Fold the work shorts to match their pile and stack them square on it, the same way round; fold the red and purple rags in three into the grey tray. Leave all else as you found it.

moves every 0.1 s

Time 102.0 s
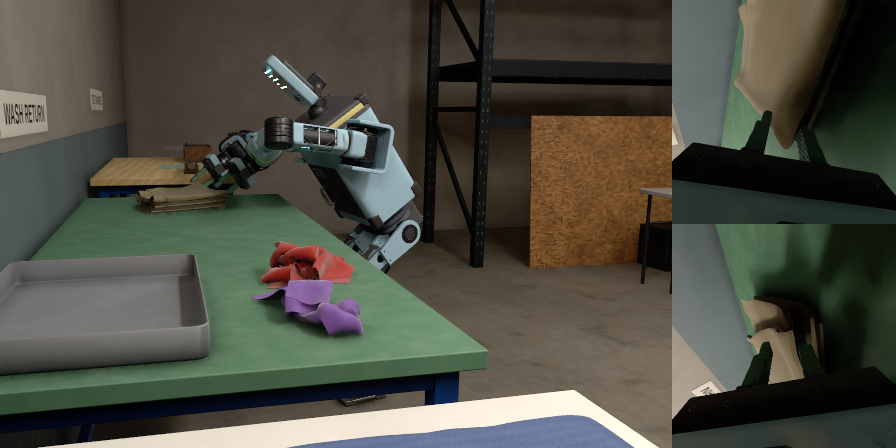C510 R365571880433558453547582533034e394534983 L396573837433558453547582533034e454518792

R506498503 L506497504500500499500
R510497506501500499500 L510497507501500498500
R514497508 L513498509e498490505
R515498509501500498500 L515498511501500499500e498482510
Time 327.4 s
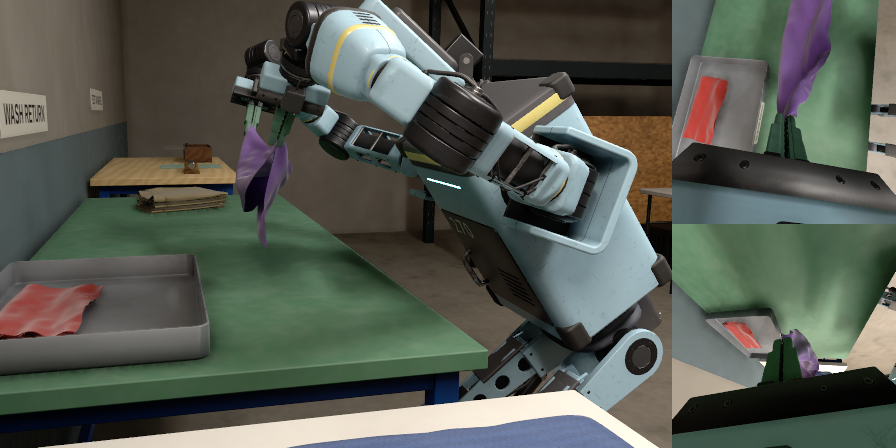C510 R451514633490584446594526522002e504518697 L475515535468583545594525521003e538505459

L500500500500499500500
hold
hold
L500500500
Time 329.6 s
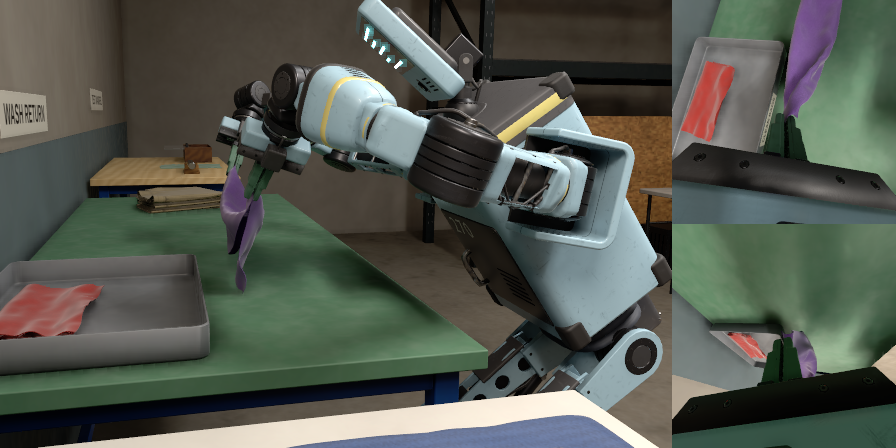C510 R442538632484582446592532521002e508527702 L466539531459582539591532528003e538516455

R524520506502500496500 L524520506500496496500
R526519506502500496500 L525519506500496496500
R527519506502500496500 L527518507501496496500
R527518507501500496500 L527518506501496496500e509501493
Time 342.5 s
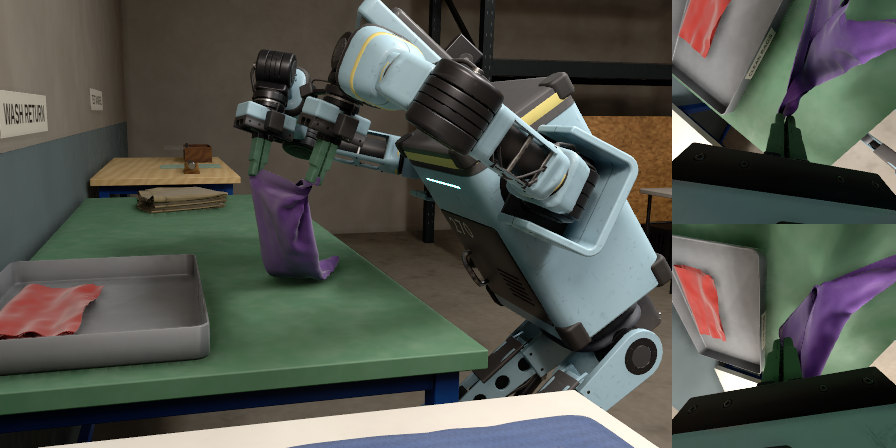C510 R462530568481594471578533553002e483514651 L490530526465594493577533554003e539499461

R496467501495510510500 L481467491494509509500
R496467501496509511500 L480467492494508510500
R495467500496509511500e506478500 L480467492494508511500e506488502
R494467499496509510500 L480467491494508511500e507489501
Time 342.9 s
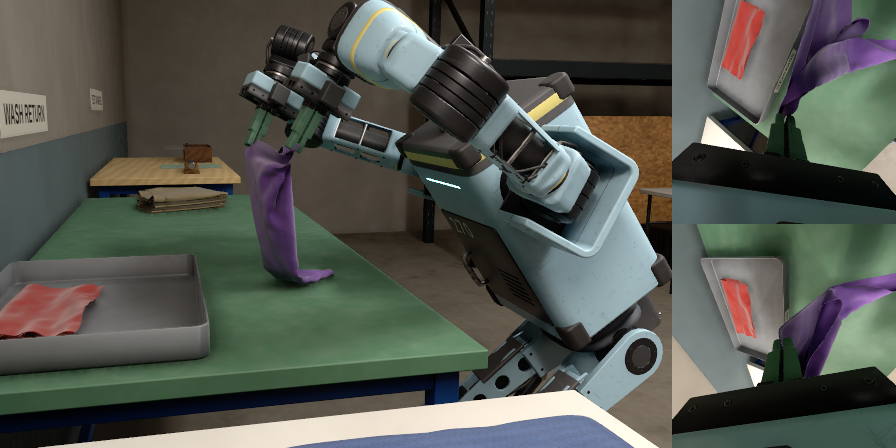C510 R460515568463587468578548539002e485506652 L482516523451587491578548541003e540494462

R494466500496509510500 L481466491494508510500e506490501
R494466500496509511500 L481467492494508510500
R494467499496509511500 L482467493495508510500
R493468498496508511500 L483468493495507510500
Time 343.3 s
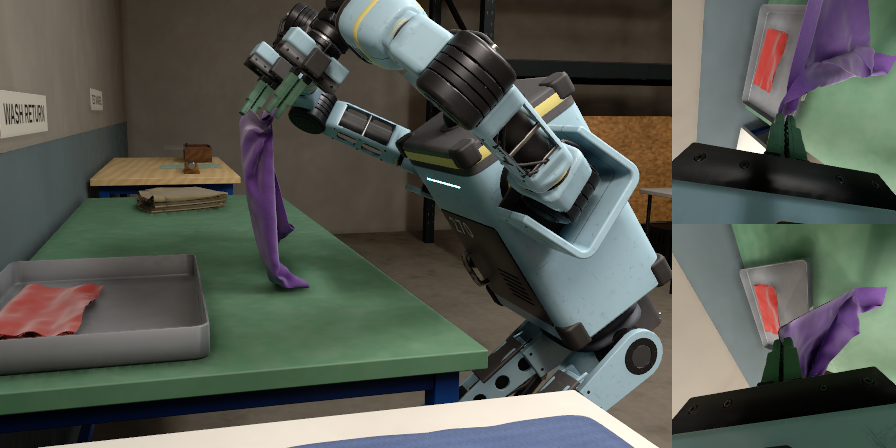C510 R458503568447579469575560528002e487498650 L474503519440579491575560528003e542491463

R492467498496506510500 L484467493495505510500
R490466497497504510500 L484466493496503510500
R488465496498503510500 L484465493497502510500
R487464495498502510500 L484464492497501510500e497495507
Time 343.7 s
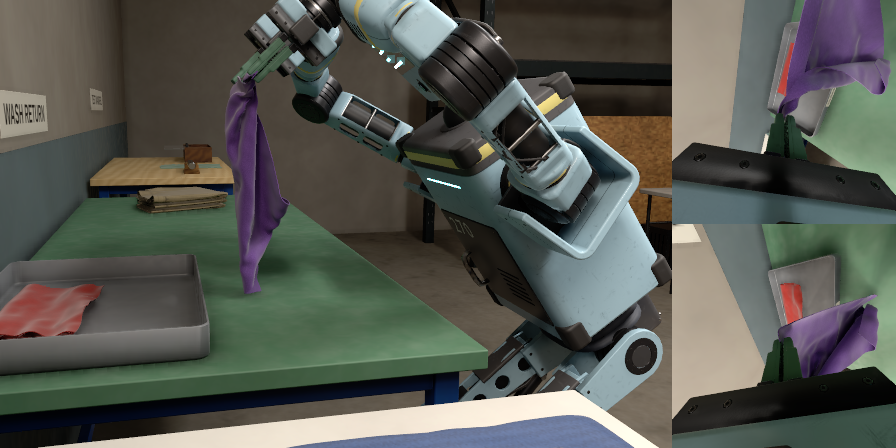C510 R453486566433568471566573518002e490491647 L466487516427568490566573519003e543487465

R487465494498501509500 L485464492497500509500e495497508
R486467494498501509500 L486468493497500509500
R487470494498502510500 L488470494497500510500e497498505
R490476495497502510500 L490476495497500510500e494503503
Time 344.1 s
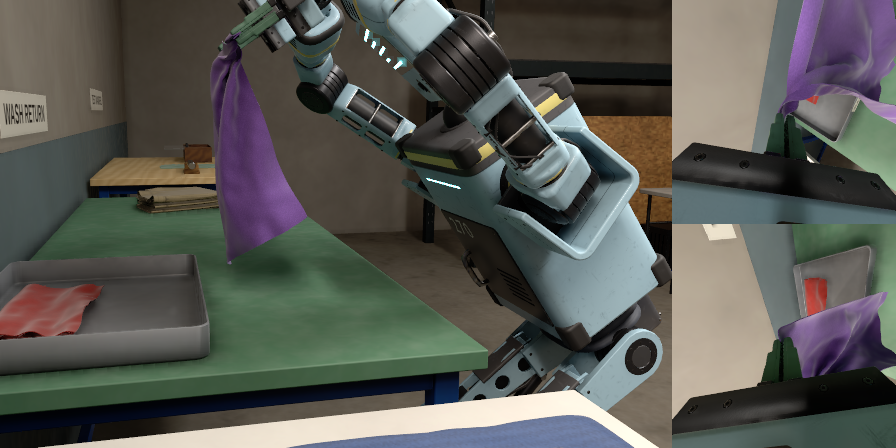C510 R448472564424558470556582515002e493486642 L460472513419557488555582515003e541486468

R492482496497501509500 L493482496498501509500e496504500
R495490499499501506500 L496491497
L499497499499500502500
hold
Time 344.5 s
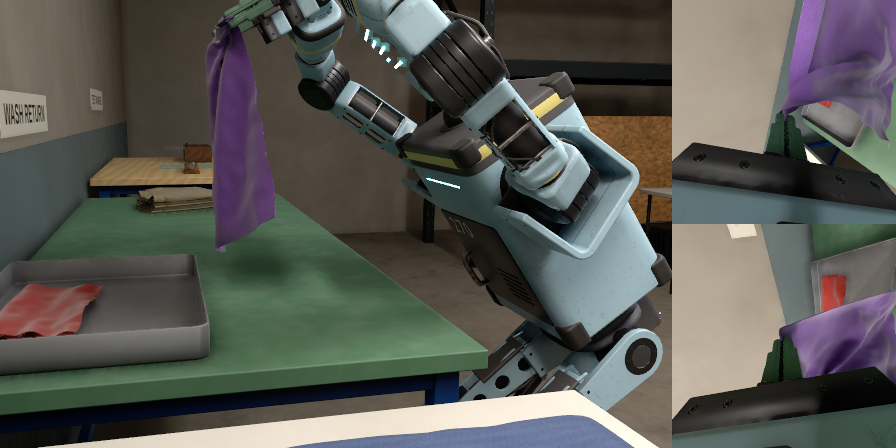C510 R446467563419550470549587512002e494484642 L458467512414550488549586513003e540487468

hold
hold
hold
hold
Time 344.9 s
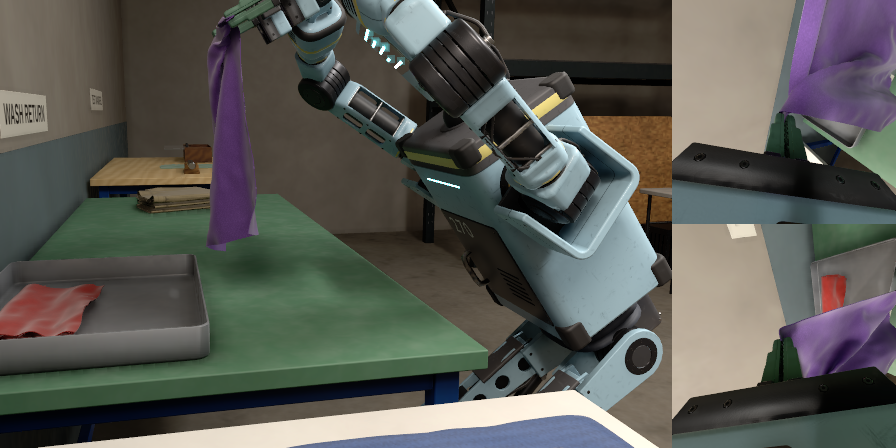C510 R446467563419550470549586512002e494485642 L458467512414550487549587512003e540487468

hold
hold
hold
hold
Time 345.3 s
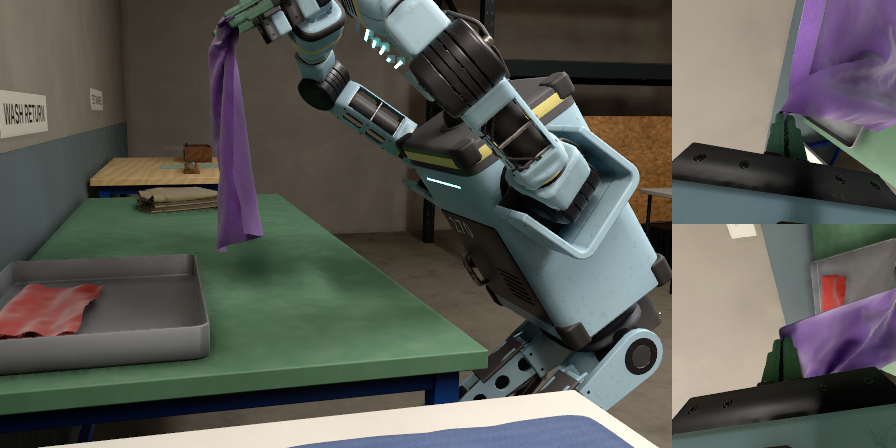C510 R446467563419550470549586512002e494485642 L458467512414550488549587512003e540487468

hold
hold
hold
hold
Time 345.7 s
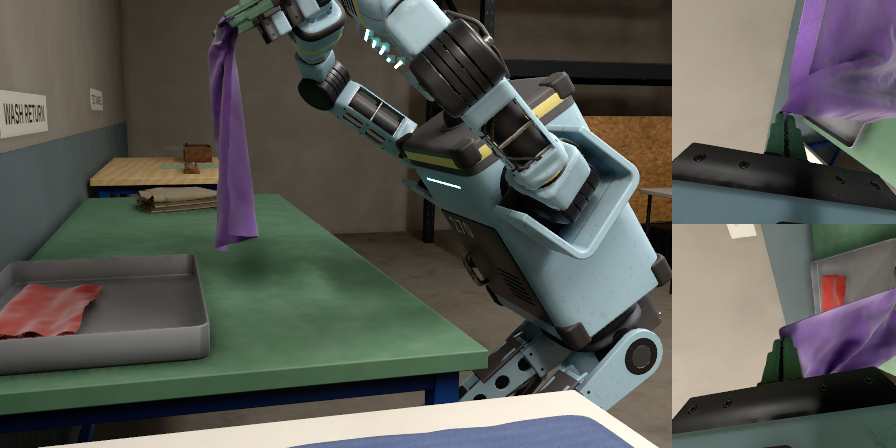C510 R446467563419550470549586512002e494485642 L458467512414550488549587512003e540487468

hold
hold
hold
hold
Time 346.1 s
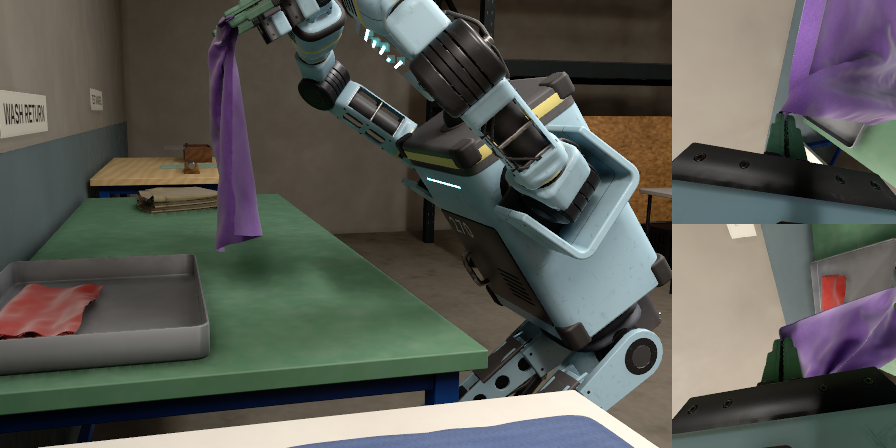C510 R446467563419550470549586512002e494485642 L458467512414550488549587512003e540487468

hold
hold
hold
hold
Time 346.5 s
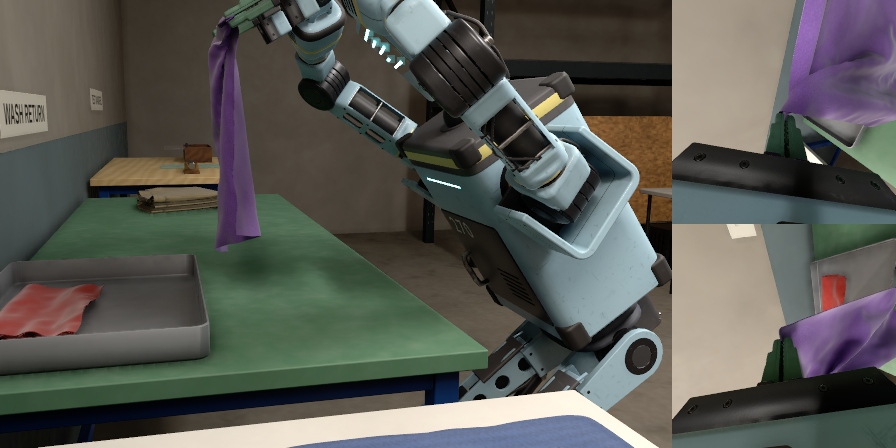C510 R446467563419550470549586512002e494485642 L458467512414550488549587512003e540487468

hold
hold
hold
hold
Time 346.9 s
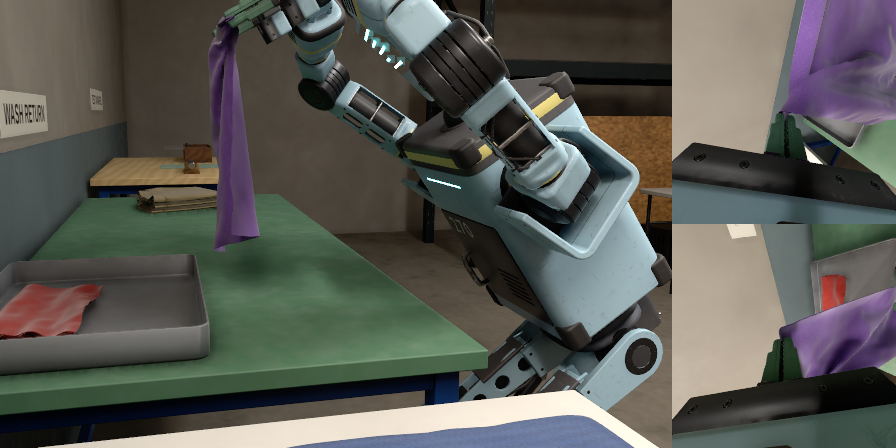C510 R446467563419550470549586512002e494485642 L458467512414550488549587512003e540487468

hold
hold
hold
hold
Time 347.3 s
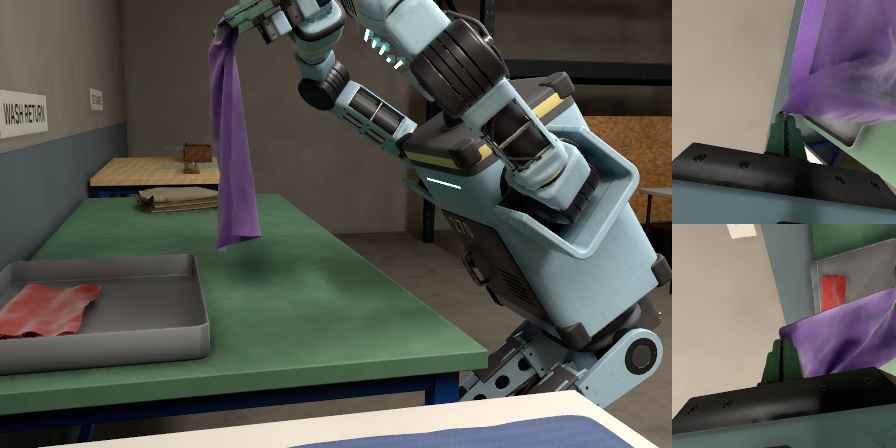C510 R446467563419550470549586512002e494485642 L458467512414550488549587512003e540487468

hold
hold
B501500500
B510502500
B524506500
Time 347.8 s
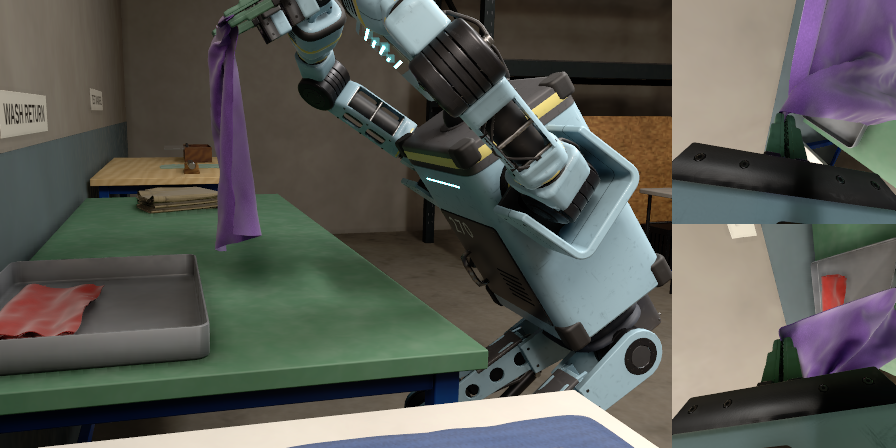C510 R446467563419550470549587512002e492485641 L458467512414550487549587512003e539487468

B538509501
B545511501
R496502498 B542510501
B529507500
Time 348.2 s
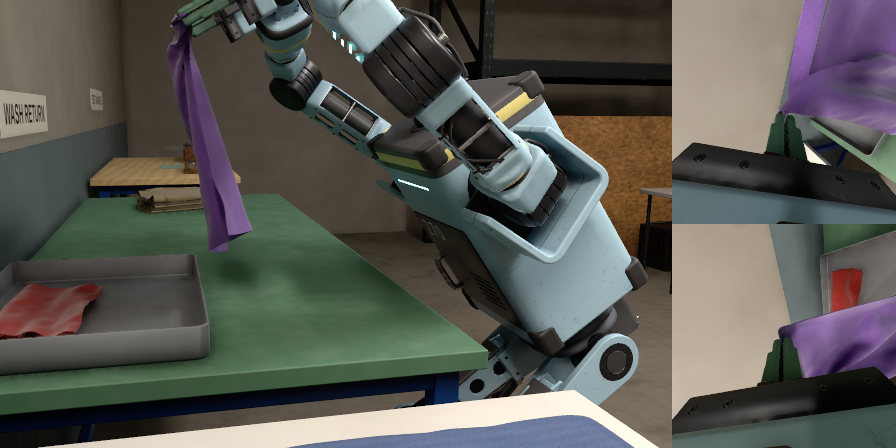C510 R430468555419550470549586512002e477485633 L443468504414550487549586513003e523487460

L504497502
hold
hold
hold
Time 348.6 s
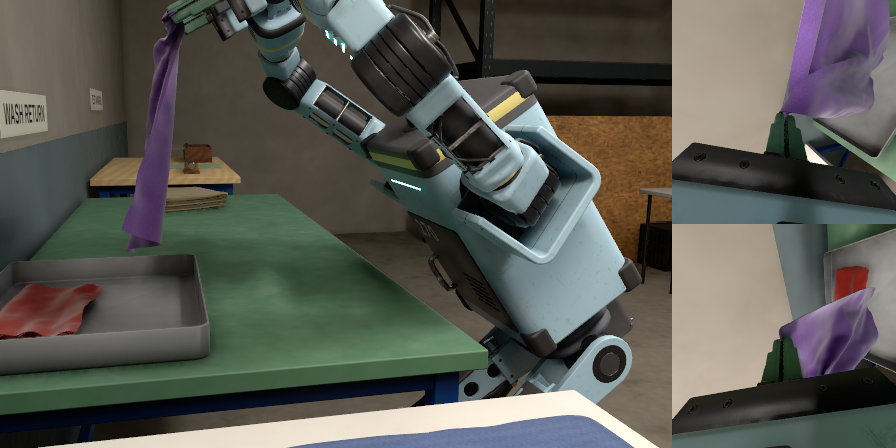C510 R427467553419550470548587512002e474484632 L440467502414550487548587512003e521487459

hold
hold
hold
hold
